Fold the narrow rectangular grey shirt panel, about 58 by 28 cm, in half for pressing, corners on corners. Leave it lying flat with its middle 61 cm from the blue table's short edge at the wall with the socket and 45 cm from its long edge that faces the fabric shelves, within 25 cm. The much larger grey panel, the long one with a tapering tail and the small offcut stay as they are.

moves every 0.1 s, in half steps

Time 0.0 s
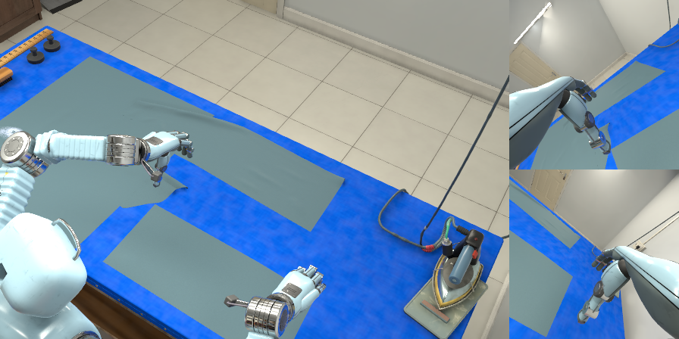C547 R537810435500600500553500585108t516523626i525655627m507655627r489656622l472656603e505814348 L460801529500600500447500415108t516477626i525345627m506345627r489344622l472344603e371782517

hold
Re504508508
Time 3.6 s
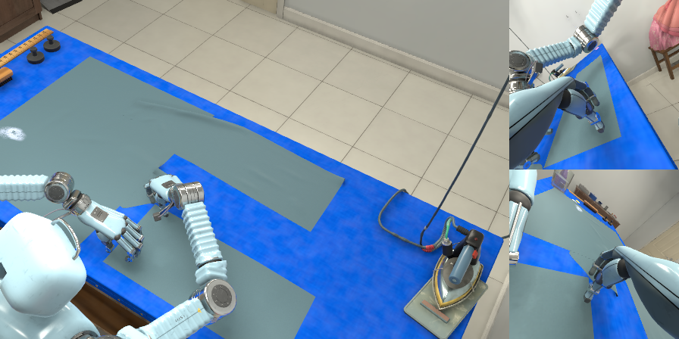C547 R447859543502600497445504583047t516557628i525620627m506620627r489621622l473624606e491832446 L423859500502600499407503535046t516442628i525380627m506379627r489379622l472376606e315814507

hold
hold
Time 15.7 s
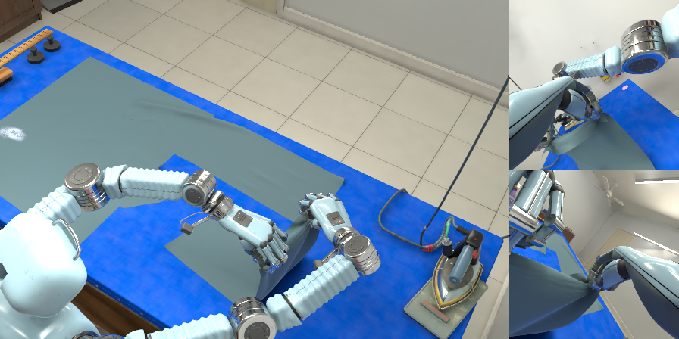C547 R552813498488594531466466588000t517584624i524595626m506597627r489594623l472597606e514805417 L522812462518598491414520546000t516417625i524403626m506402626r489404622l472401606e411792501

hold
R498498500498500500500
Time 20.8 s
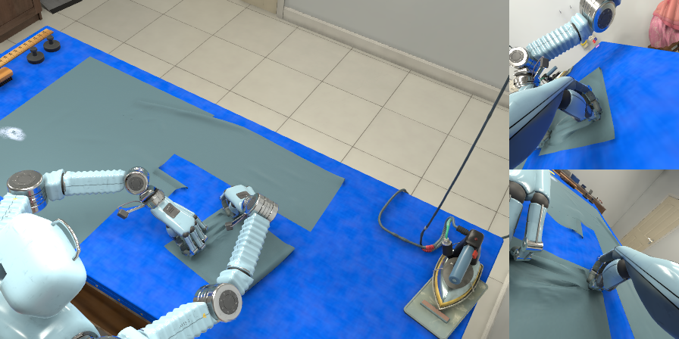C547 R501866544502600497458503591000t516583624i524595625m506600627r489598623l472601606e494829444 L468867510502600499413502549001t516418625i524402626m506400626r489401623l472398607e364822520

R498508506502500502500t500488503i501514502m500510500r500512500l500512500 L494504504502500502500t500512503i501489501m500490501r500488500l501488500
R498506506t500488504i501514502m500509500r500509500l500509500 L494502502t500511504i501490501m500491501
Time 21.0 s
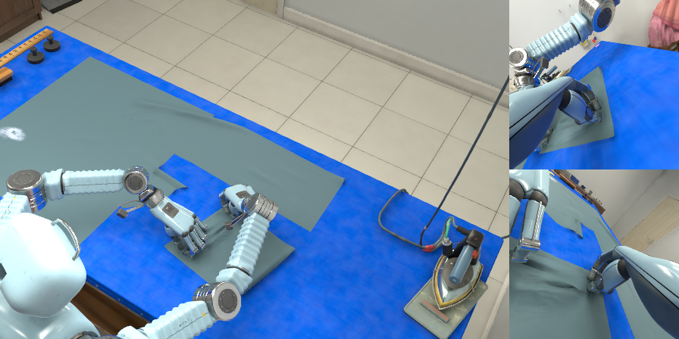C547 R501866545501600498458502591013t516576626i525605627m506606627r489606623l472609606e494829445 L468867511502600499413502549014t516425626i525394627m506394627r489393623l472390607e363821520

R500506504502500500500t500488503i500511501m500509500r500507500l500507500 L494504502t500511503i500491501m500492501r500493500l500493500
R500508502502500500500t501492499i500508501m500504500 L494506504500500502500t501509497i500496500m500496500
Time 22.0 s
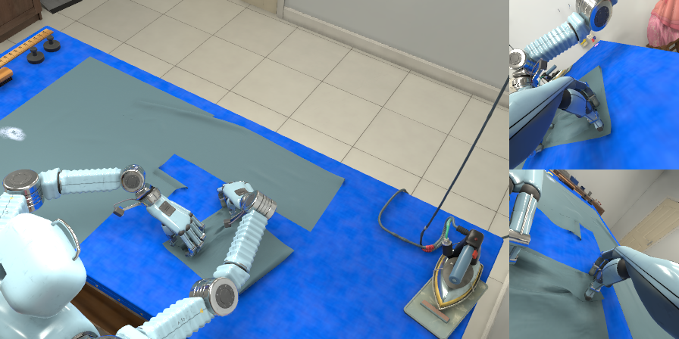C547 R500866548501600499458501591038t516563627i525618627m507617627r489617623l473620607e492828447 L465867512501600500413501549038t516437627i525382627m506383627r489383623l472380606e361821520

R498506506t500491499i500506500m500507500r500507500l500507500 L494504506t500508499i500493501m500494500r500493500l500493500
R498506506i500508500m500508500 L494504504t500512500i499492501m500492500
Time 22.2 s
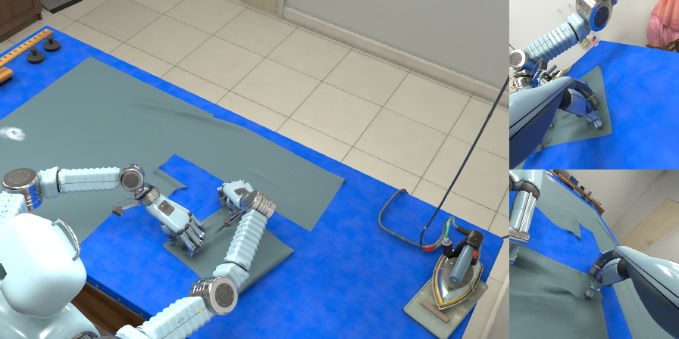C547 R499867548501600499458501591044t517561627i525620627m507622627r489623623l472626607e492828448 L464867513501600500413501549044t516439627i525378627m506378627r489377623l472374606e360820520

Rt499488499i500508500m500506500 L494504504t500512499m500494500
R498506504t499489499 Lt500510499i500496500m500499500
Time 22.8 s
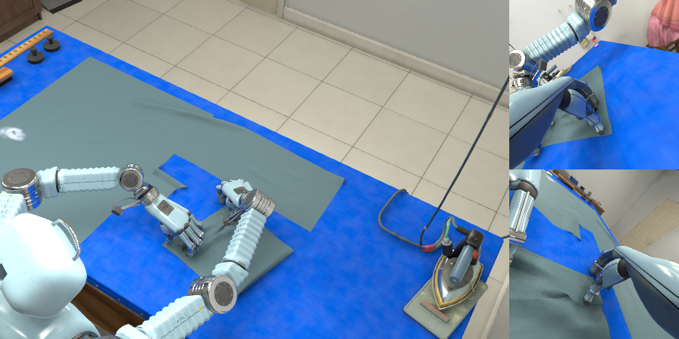C547 R499866549501600499458501591058t516552628i525627627m507625627r489625623l473627607e491827448 L464867513501600499413501549055t516447628i525374627m506376627r489375623l472373606e360820520

Rm500498500
Rt499496499i501498501 Lt500499500i500501500r500505500l500505500
Ri500497501 Lt500496500i500503500m500501500
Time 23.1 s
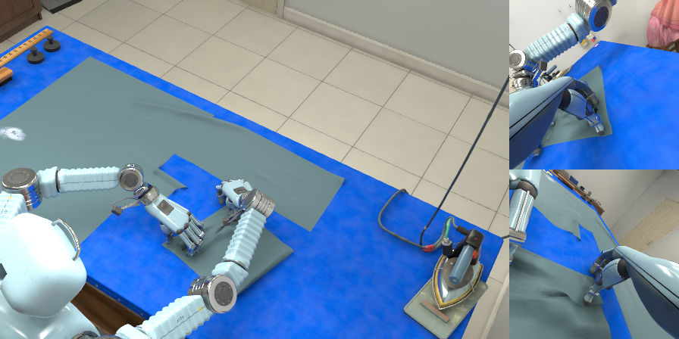C547 R499866549501600499458501591057t516552628i525627627m507624627r489625623l473627607e491827448 L464867513501600499413501549055t516447628i525374628m506376627r489377623l472374606e360820520

Rt499497499 L498504502t500493500i500504500m500502500
Rt500498499i500497500 L498498502
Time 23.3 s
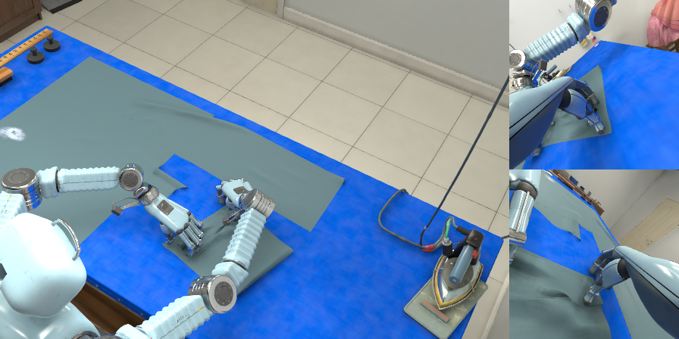C547 R499866549501600499458501591057t516551628i525626628m507624627r489625623l473627607e491827448 L464867513501600499413501549052t516444628i525376627m506377627r489380623l472377606e360820520

Rt500499499i500496500 L500490500t500495500i500504500m500503500r500502500l500502500
L504486502t500495500i500504500m500503500r500503500l500503500
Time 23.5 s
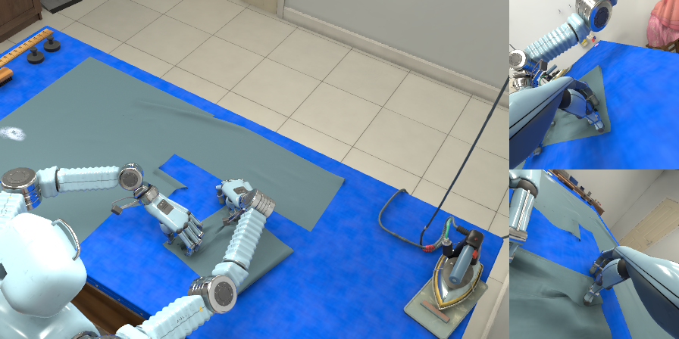C547 R499866549501600499458501591056t516552628i525625627m507624627r489625623l473627607e491827448 L463866513501600499413501549046t516441628i525378627m506378627r489381623l472378606e360820520

Rt500499499 L506486504t500495500i500504500m500504500r500503500l500503500
L508492504500500502500t500493500i500505500m500504500r500503500l500503500
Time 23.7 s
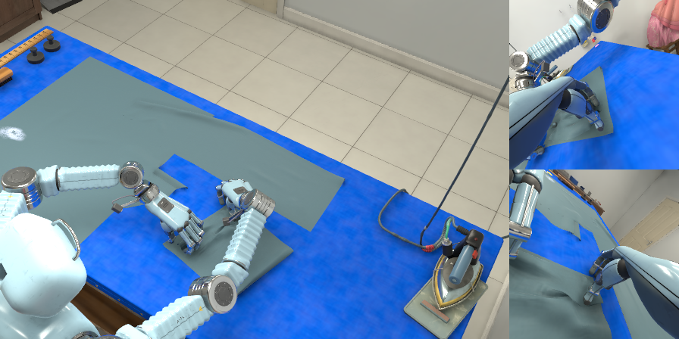C547 R499866549501600499458501591054t516553628i525624627m507624627r489625623l473627607e491827448 L464864513501600500413501549040t516437628i525381627m506380627r489383623l472380606e360819520

Ri499498500 L510496506t500497499i500506500m500505500r500505500l500504500
Rt500498499 L510500504502500502500t500503499i500501500m500502500r500499500l500499500
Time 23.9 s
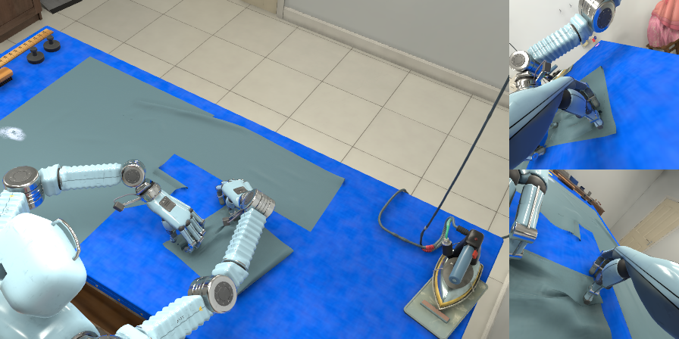C547 R499866549501600499458501591054t516554628i525624627m507624627r489625623l473627607e491827448 L465864514500600500413500549033t516434628i525385627m506383627r489385623l472382606e362819520

Ri499498500 L508502504t500501499i500502500m500503500r500501500l500501500
L506506504
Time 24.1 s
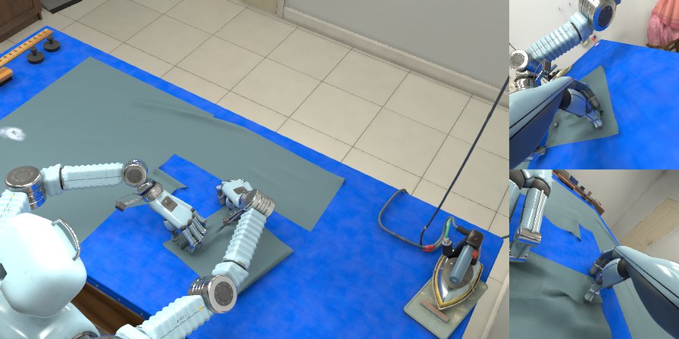C547 R499866549501600499458501591053t516554628i525623627m507624627r489625623l473627607e491827448 L466864514499600500413499549035t516437627i525385627m506385627r489385623l472382606e363818520

L502508502t500496499i500504500m500505500r500504500l501504500
Rt499497499 L500508502t500497500i500502500m500501500
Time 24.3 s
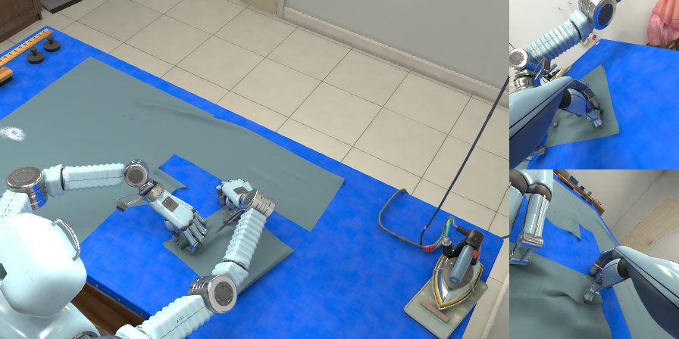C547 R499866549501600499458501591053t516555628i524623627m507624627r489625623l473627607e491827448 L466865515499600500413499549031t516434627i525387627m506387627r489387623l472384606e364819520

Ri500499501 L500506500i500502500m500502500l500502500
hold
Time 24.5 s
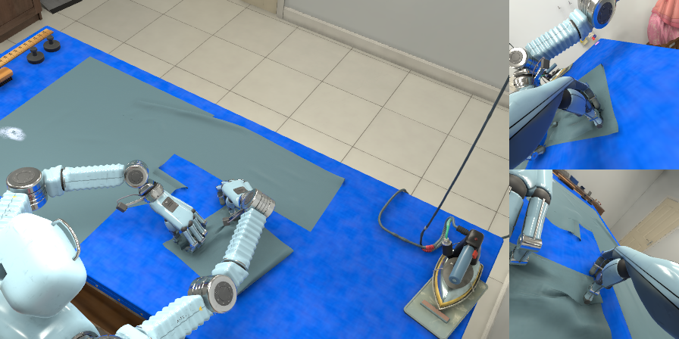C547 R499866549501600499458501591052t516555628i524623627m507624627r489625623l473627607e491827449 L466866515499600500413499549028t516433627i525388627m506388627r489388623l473386606e364819520

R502506498 Li500501500
Ri501500500 Lt500498502i500504500m500504500r500503500l500503500
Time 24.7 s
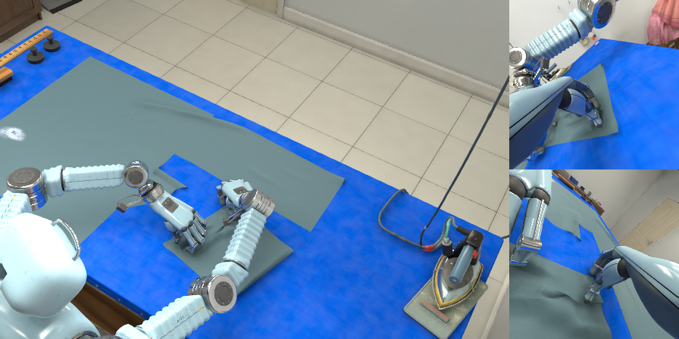C547 R499866549501600499458501591052t516555628i524622627m507624627r489625623l473627607e491827449 L466866515499600500413499549027t516432627i525389627m506389627r489389623l472386606e364819520

Lt500496501i500501500m500501500r500505500l500505500
Lt500493499i500503499m500502499r500505500l500505500
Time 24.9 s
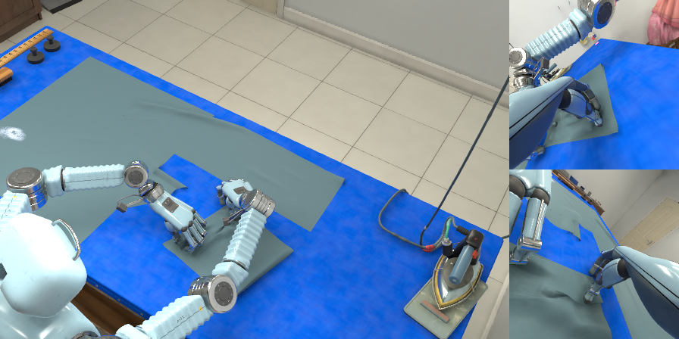C547 R499866549501600499458501591052t516555628i525623627m507624627r489625623l473627607e491827448 L466866515499600500413499549022t517429628i525391627m506391627r489392623l472390606e364819520

Ri500501501 Lt500490497i499505499m500502499r500504500l500504500
Lt500491497i499506499m500503499
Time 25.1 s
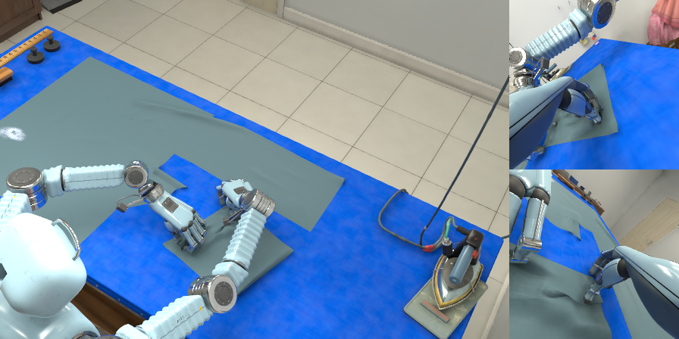C547 R499866549501600499458501591052t516555628i525623627m507624627r489625623l473627607e491827448 L466866515499600500413499549013t517423626i524394627m506392626r489394623l472392606e363819520

L500502502t500493497
Rt500496499 Lt500496497i500507499m500506500r500503500l500502500
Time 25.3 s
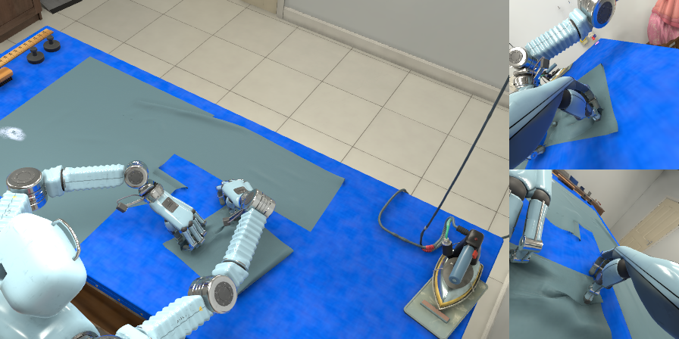C547 R499866549501600499458501591052t516555628i525623628m507624627r489625623l473627607e491827448 L466866515499600501413499549006t517418624i524397626m506394626r489395623l472393606e364819520

Ri500501500 L500500500t500496498r500505500l500505500
hold
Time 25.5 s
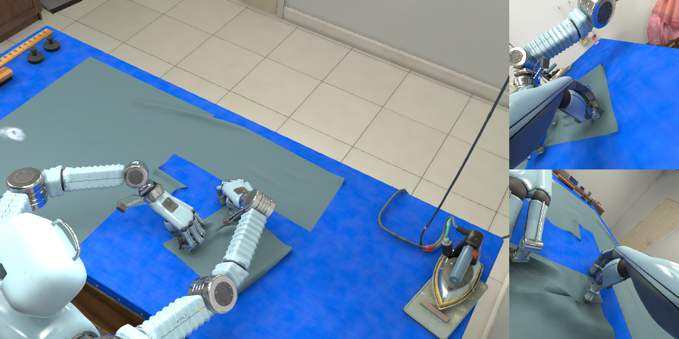C547 R499866549501600499458501591052t516555628i525623627m507624627r489625623l473627607e491827448 L466866515499600500413499549000t517416623i524401626m506398626r489399623l472396606e364820520

R500508500500500500500 Lt500497500i500502500m500502500r500503500l500504500
Ri500502500 Lt500497500i500502500m500502500r500502500
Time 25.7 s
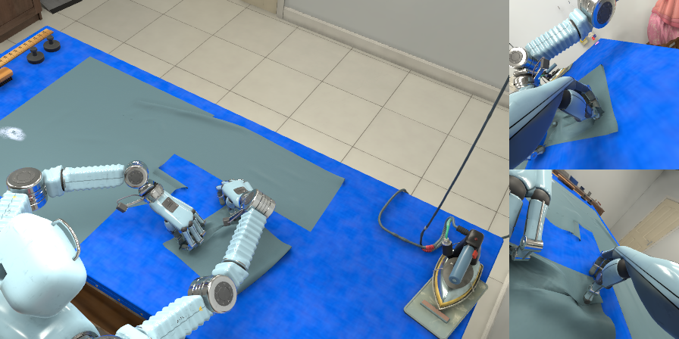C547 R499866549501600499458501591052t516555628i525623627m507624627r489625623l473627607e491827448 L466866515499600500413499549000t517416624i524401626m506398626r489400623l472398606e364820520

Lt500496499i500503500
Lm500502500r500502500
R500506498 Ll501501500
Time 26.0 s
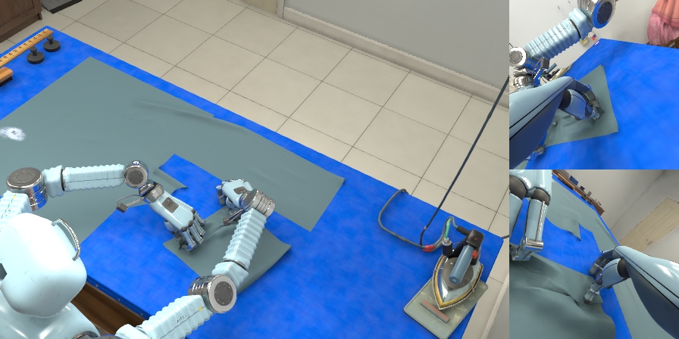C547 R499866549501600499458501591053t516555628i525624627m507624627r489625623l473627607e491827449 L466866515499600500413499549000t516415624i525401627m506399627r489402623l472399606e364820520

hold
Li499504499m500502499
Rt500495499
L500500498
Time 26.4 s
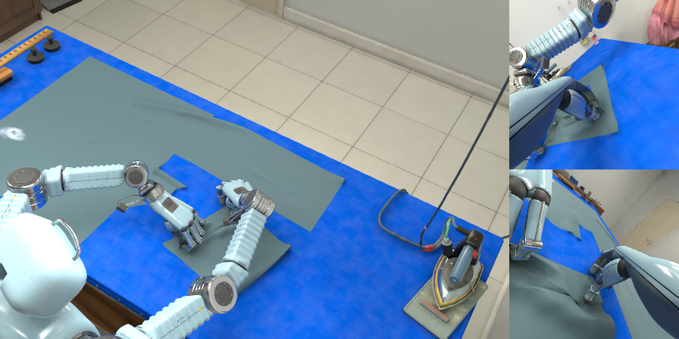C547 R499866549501600499458501591053t516555628i525624627m507624627r489625623l473627607e491827448 L466866515499600500413499549000t516415624i524401627m506399626r489402623l473399606e364820520

L496496496
Ri500501501 L492494492
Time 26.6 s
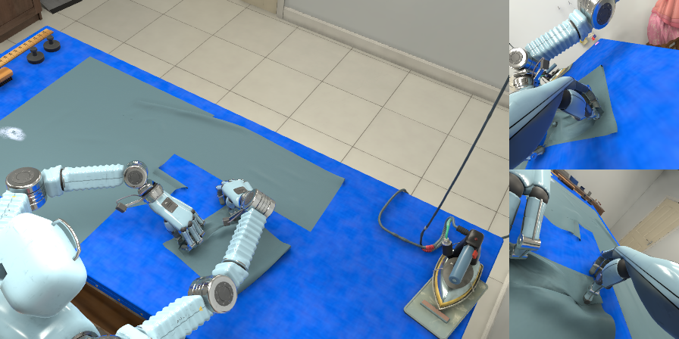C547 R499866549501600499458501591053t516554628i525624627m507624627r489625623l473627607e491827448 L466865514499600501413499549000t516415624i524401627m506399626r489402623l473399606e363819520

L490496488498500498500
L490502488
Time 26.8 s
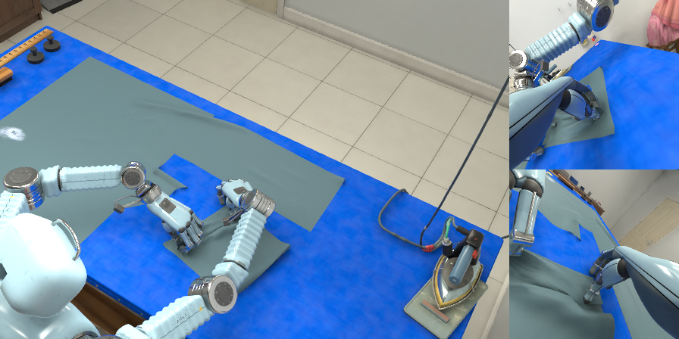C547 R499866549501600499458501591054t517554628i525624628m507624627r489625623l473627607e491827448 L465865513500600500413500549000t516415624i524401627m506399626r489402623l473399606e361819520

Rt499496499 L494508492
L496510496500500498500
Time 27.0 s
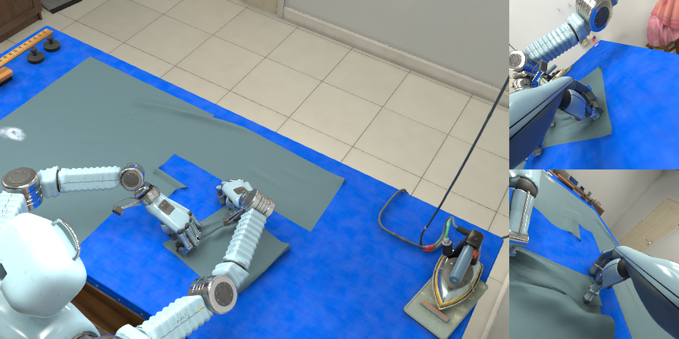C547 R499866549501600499458501591054t517554628i525624628m507624627r489625623l473627607e491827448 L464866512500600500413500549000t516415624i524401627m506399626r489402623l473399606e360820520

L498508496t501500500i500501500m500501500r500498500l500498500
L500504498t500508502i500496501m500496501r500493500l500493500
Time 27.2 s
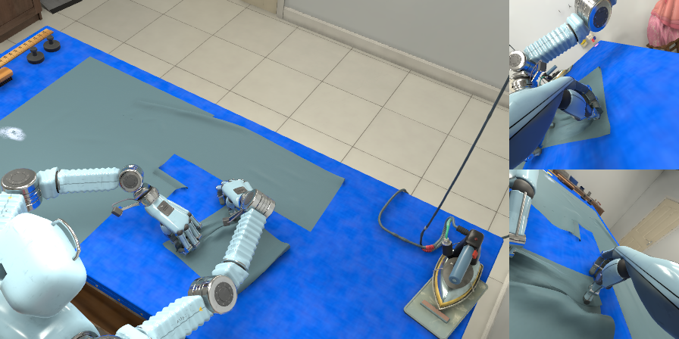C547 R499866549501600499458501591054t516554628i525624628m507624627r489625623l473627607e491827448 L464866512501600500413501549000t516416624i524401627m506399626r489401623l473398606e360821520

Ri500501500 L504504498t500513502i501493501m500494501r500491500l500491500
L506502498t499512503i501490500m500492500r500490500l500490500
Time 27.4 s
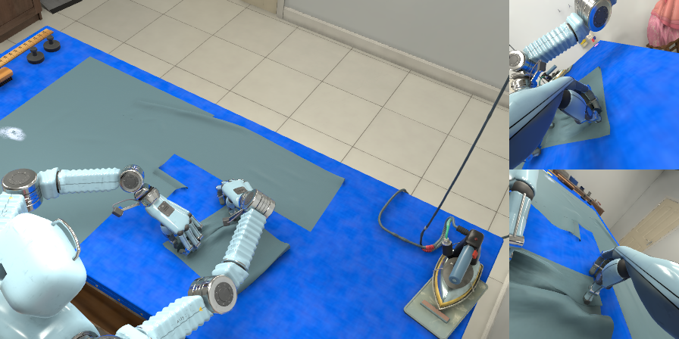C547 R499866549501600499458501591054t516554628i525624628m507624627r489625623l473627607e491827448 L464867512501600500413501549012t516424626i525397627m506394627r489394623l473391606e360821520

L506502496t500510501i501490500m500494500
L504502496t500505500i500491500m500496500r500496500l500496500
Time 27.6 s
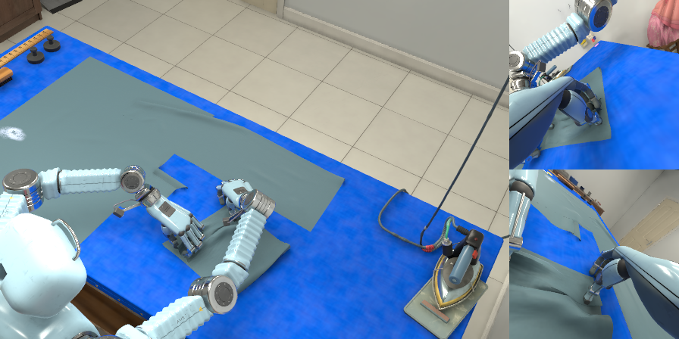C547 R499866549501600499458501591054t516554628i525624627m507624627r489625623l473627607e491827448 L465867511501600500413501549022t516429626i525390627m506390627r489390623l473387606e361821520

Rt499497499 L504502498t501507498i500496500m500497500r500497500l500497500
L504502498t501503498i500498500m500497500r500497500l500497500
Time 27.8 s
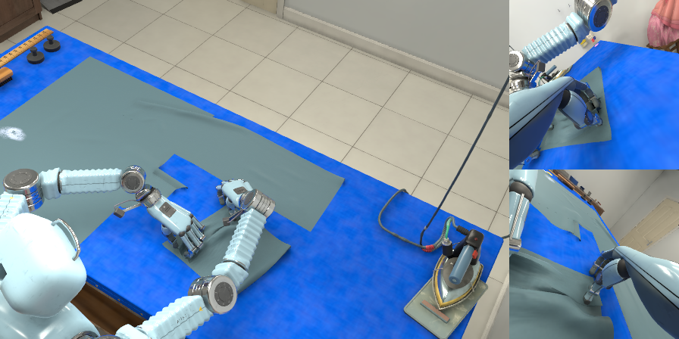C547 R499866549501600499458501591054t516554628i525624627m507624627r489625623l473627607e491827448 L465867511501600500413501549027t517432625i525388627m506389627r489388623l473385606e361821520

L506502498t501503499i500497501m500496500r500496500l500496500
L506500498t500503502i500496501m500496500r500496500l500496500
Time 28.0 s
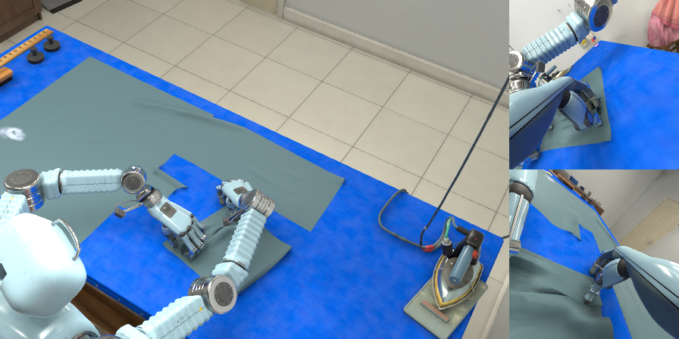C547 R499866549501600499458501591054t516554628i525624627m507624627r489625623l473627607e491827448 L466867511501600500413501549030t517434625i525387627m506386627r489385623l473383606e362821520

L506502498t499507503i500494501m500496501r500496500l500496500
L504500498i500495501
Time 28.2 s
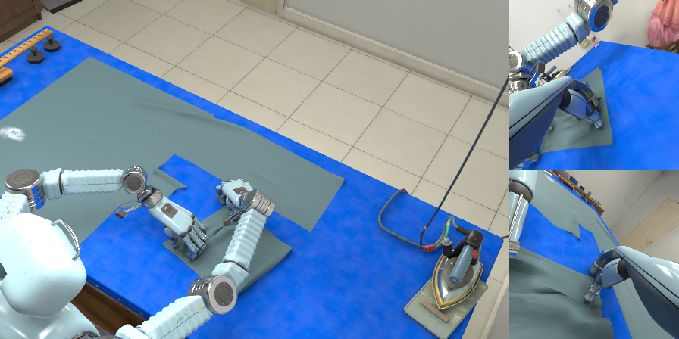C547 R499866549501600499458501591054t516554628i525624627m507624627r489625623l473627607e491827448 L467866510501600500413501549037t516438628i525383628m506384627r489383623l473380606e362821520

R502496500 L500494500t500502498i500498500m500499500
R502482500 L500486500t500500498
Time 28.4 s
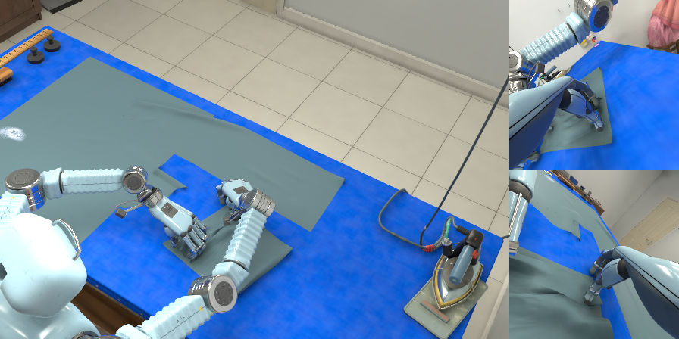C547 R499866549501600499458501591054t516554628i525625628m507624627r489625623l473627607e491827448 L467866510501600500413501549039t516439627i525382628m506384627r489383623l473380606e362821520

R500468498t500497499i500499500 L502480500t500499500i500502500m500502500r500506500l500507500
R498462498t500499500 L500480498m500499500r500500499l500500499e502484502
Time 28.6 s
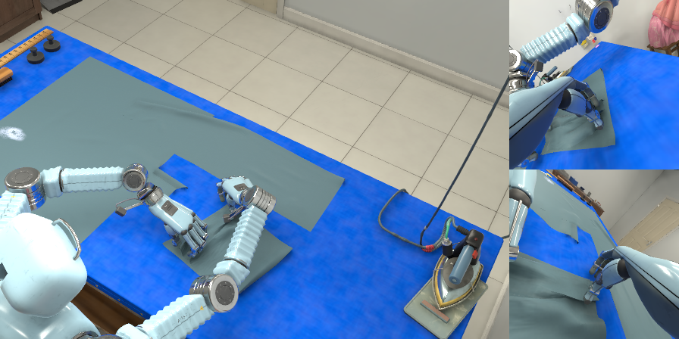C547 R499862549501600499458501591053t516554628i525624628m507624627r489625623l473627607e492826448 L467863510501600500413501549037t516437627i525383628m506384627r489386623l472383606e362820520

R500476500t501500500 L498488500i500501500m500499500l500498500
R500492500 Lr500497500
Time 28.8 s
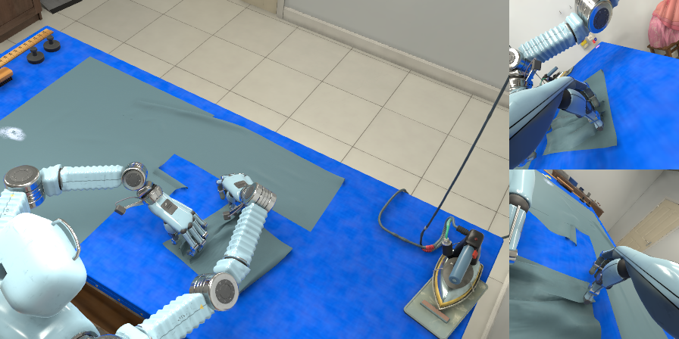C547 R499860549501600499458501591053t516554628i525624628m507624627r489625623l473627607e492824448 L467863510501600500413501549038t516438627i525383628m506383627r489383622l472380606e362818520

hold
hold
R502498494500496500500t500494500i500506500m500506500r500506500l500506499 L502496498t500506500i500494499m500494500r500494500l500494500
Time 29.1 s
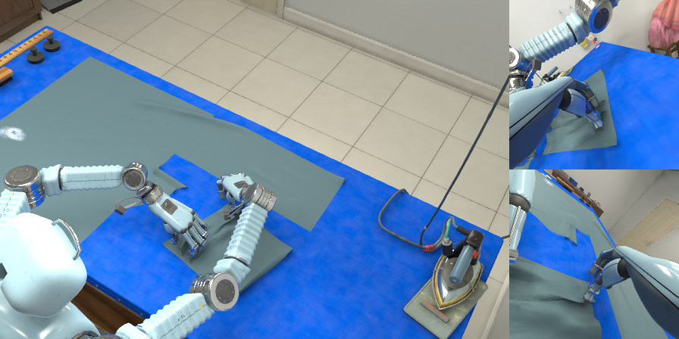C547 R499860549501600499458501591053t517555628i525624628m507624627r489625623l473627607e492824448 L467863511501600500413501549039t516438627i525383628m506383627r489382622l472380606e362818520

R506498488502492502500t500482499i500517500m500517500r500518500l500514500 L506492498t500508501i500493500m500492500r500492500l500493500
R510500480502490502500r500515499l501511501 L510492498t500506500i500494500m500494500r500494500
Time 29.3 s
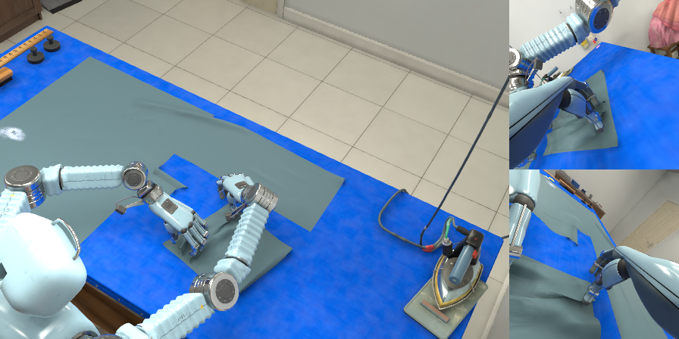C547 R500860548500600500455500590068t517548628i525632628m507632628r489633623l472635606e492824448 L467862510501600500413501549048t516443628i525378627m506378627r489377623l472374607e363818520

R512502474502486500500r500509499 L512494496500500502500t500503500
R512500474502484500500l500504500 L514498496
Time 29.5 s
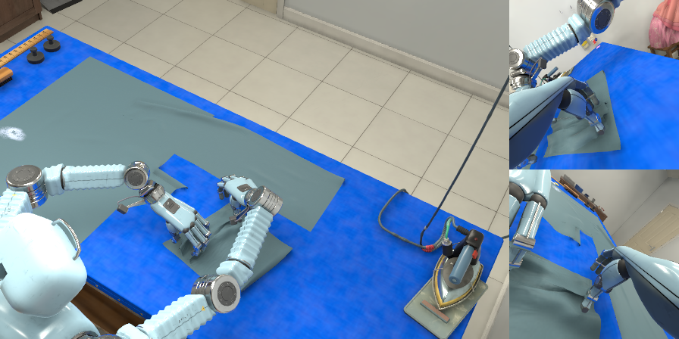C547 R501860545500600501451500587085t517538627i525640628m507640627r489641622l473640607e493824447 L469861510500600500413500549053t516446628i525376628m506376627r489375623l472373606e364817520

R512502476500486502500l499505499 L514500498
R510504478500488502500 L514502498
